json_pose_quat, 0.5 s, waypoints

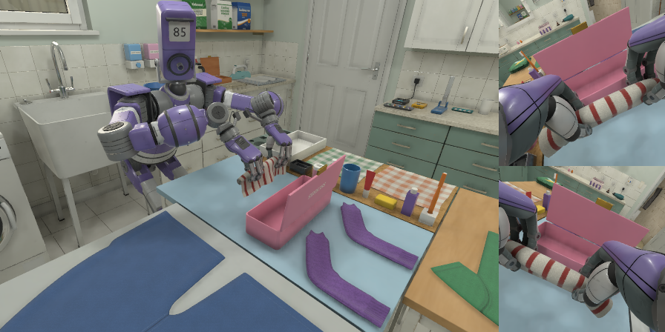R 609 -96 108, 5 20 -98, 100 -5 4, 12, tips 16 33 125, 21 59 125, 4 60 125, -13 54 122. L 615 19 108, 3 -20 -98, -100 5 -4, 12, tips 15 -30 125, 21 -58 125, 4 -58 125, -13 -55 123. Base. Camera 1097 -742 542, -55 70 -45, 78 63 3
{"right": {"position": [0.609, -0.096, 0.108], "rotation": [0.054, -0.718, -0.689, -0.087], "gripper": 0.012, "thumb": [0.016, 0.033, 0.125], "index": [0.021, 0.059, 0.125], "middle": [0.004, 0.060, 0.125], "ring": [-0.013, 0.054, 0.122]}, "left": {"position": [0.615, 0.019, 0.108], "rotation": [0.058, 0.685, -0.722, 0.083], "gripper": 0.012, "thumb": [0.015, -0.030, 0.125], "index": [0.021, -0.058, 0.125], "middle": [0.004, -0.058, 0.125], "ring": [-0.013, -0.055, 0.123]}, "base": [0.000, 0.000, 0.000]}

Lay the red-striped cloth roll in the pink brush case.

{"right": {"position": [0.726, -0.135, 0.082], "rotation": [0.085, -0.716, -0.690, -0.060], "gripper": 0.010, "thumb": [0.016, 0.035, 0.124], "index": [0.021, 0.058, 0.125], "middle": [0.005, 0.059, 0.124], "ring": [-0.012, 0.055, 0.121]}, "left": {"position": [0.730, -0.021, 0.082], "rotation": [0.085, 0.693, -0.714, 0.056], "gripper": 0.010, "thumb": [0.015, -0.033, 0.124], "index": [0.021, -0.057, 0.125], "ring": [-0.012, -0.053, 0.121]}}
